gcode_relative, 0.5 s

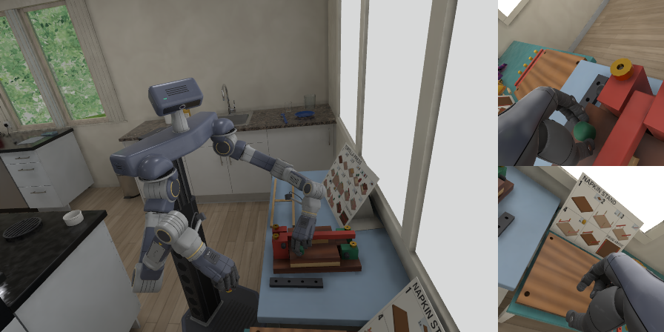R 414 -359 242, 0 0 -100, 99 17 0, 18, tips 15 24 125, 16 69 125, 7 44 74, -10 40 66, -22 39 59. L 507 7 93, 0 1 -100, 11 99 1, 24, tips 17 -31 124, 24 -70 126, 6 -69 126, -9 -40 59, -22 -40 53. Base. Camera 820 -789 887, -48 76 -43, 87 47 -13

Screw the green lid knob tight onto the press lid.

T1 G91 G1 X-0.1 Y0.0 Z0.0 A0.0 B0.0 C0.0 S17.7
T2 G91 G1 X-2.0 Y-0.8 Z0.1 A-0.1 B0.2 C55.2 S19.8
T2 M100 (thumb) -0.4 -1.6 -0.6
T2 M100 (index) 0.0 1.0 -0.5
T2 M100 (middle) -1.0 0.8 -0.7
